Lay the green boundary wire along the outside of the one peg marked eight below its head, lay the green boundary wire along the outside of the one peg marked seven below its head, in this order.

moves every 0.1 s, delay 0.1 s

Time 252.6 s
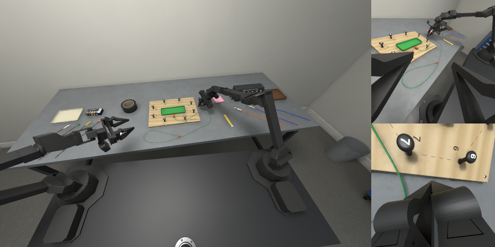C550 R527669435458590511452468581000 L436618347576533556560500420066

hold
R498485504503500502500 L501496501
hold
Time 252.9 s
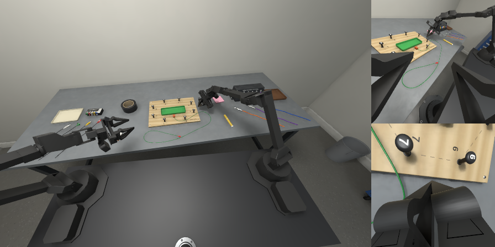C550 R527669435458590511451467581000 L436618347576533556560500420066

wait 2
R498485504
R499479502502501502520
R501465498501505503500
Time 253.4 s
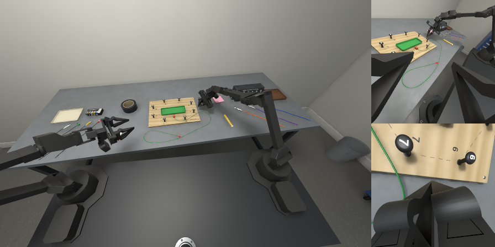C550 R527669435458590511451467581000 L436618347576533556560500420066

R505454491498509504500
R510449482494512505500
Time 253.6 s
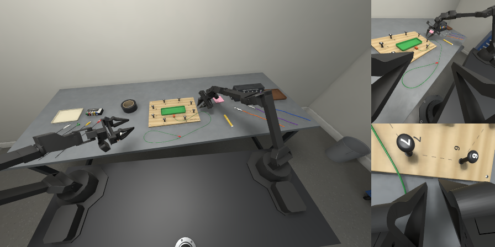C550 R528669434458590510453470583020 L436618347576533556560500420066

R512454478491513505500
R512469479491512504500
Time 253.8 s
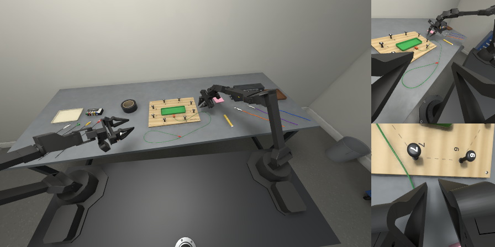C550 R529664431457590508459473587020 L436618347576533556560500420066

R509487484492510503500
R505506490494506501500
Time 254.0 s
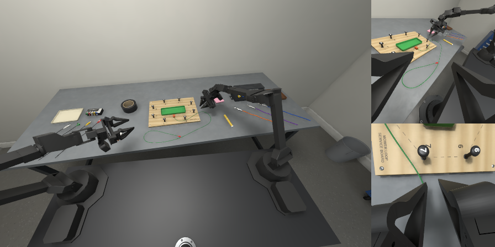C550 R531663427457590504466479592020 L436618347576533556560500420066

R502515495496503501500
R499514500
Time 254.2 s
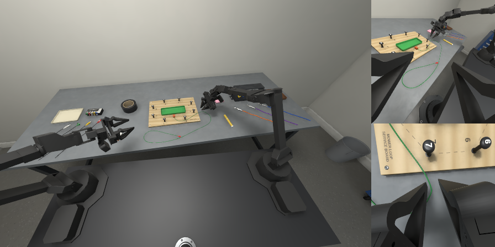C550 R532665425457590502468483593020 L436618347576533556560500420066

R499514501
R500506502500501500500
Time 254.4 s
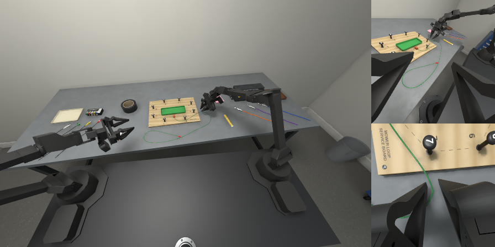C550 R532669425457590501469484594020 L436618347576533556560500420066

hold
hold
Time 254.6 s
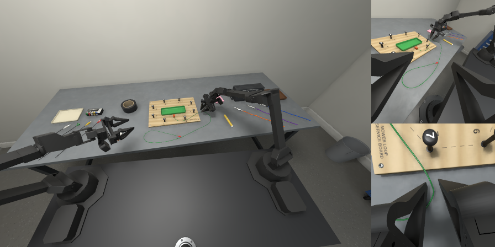C550 R532670425457590500469485594020 L436618347576533556560500420066

hold
R499501503
R499507503
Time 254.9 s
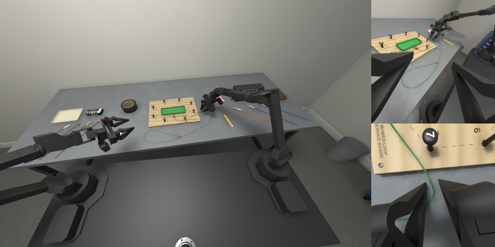C550 R532670425457590500469485594020 L436618347576533556560500420066

R499508503
hold
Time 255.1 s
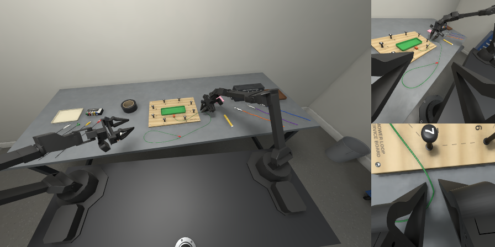C550 R532672425457591500469485594020 L436618347576533556560500420066

hold
hold
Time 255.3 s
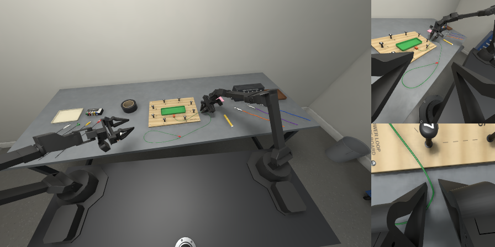C550 R532673425457591501469485594020 L436618347576533556560500420066

R499498501501500501494
hold
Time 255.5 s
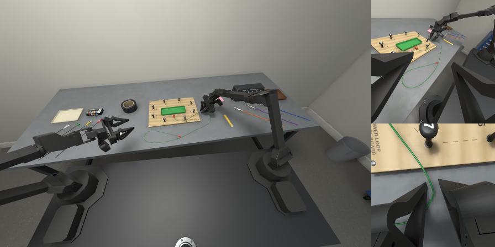C550 R532673425457590501469485594018 L436618347576533556560500420066

R499498501501500501495
hold
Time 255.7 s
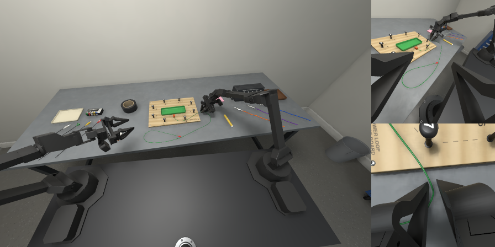C550 R532673425457590501469485594009 L436618347576533556560500420066

R499497501501500501497
hold
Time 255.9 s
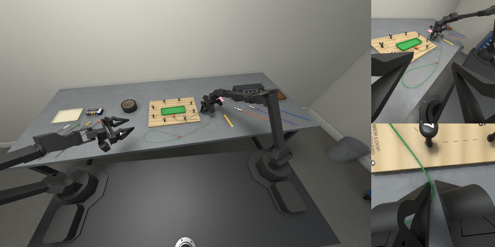C550 R532673425457590501469485594002 L436618347576533556560500420066

R499496501501500501497
hold
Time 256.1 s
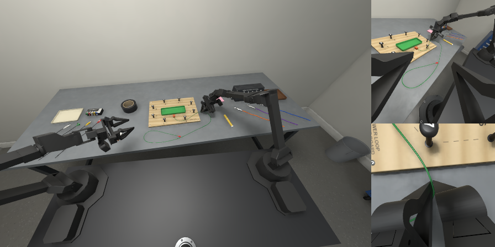C550 R532673425457590501469485594000 L436618347576533556560500420066

R498491505502499501500
R497483511504497501500
R495477518507494501500
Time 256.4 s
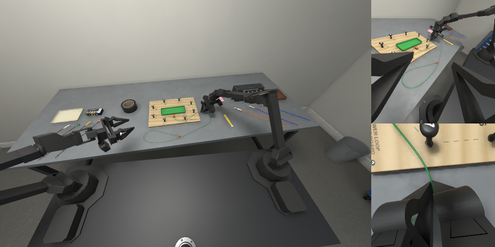C550 R532673425457590501469485594000 L436618347576533556560500420066

R493474524510491501500
R490478527512490501500
